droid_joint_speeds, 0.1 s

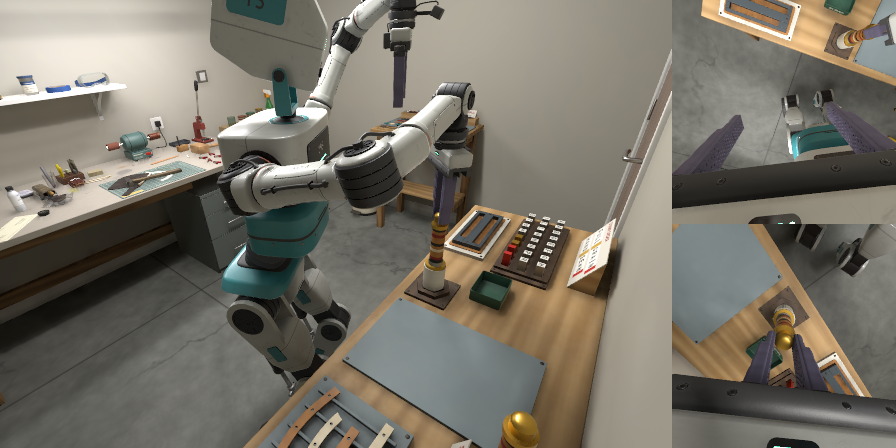R joints 107 26 -87 91 -74 100 -132, 456 -96 219, 0 0 -100, -34 94 0, 27. L joints 160 29 -117 87 148 -107 52, 337 160 439, 0 0 -100, 0 -100 0, 128. Torso joints 336. Base. Camera 389 -832 604, -22 85 -49, 97 22 -5

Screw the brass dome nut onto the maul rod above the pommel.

[0.00, 0.00, 0.00, 0.00, 0.00, 0.00, 0.00, 1.00, 0.00, 0.00, 0.00, 0.00, 0.00, 0.00, 0.00, 0.00, 0.000, 0.000, 0.000, 0.00]
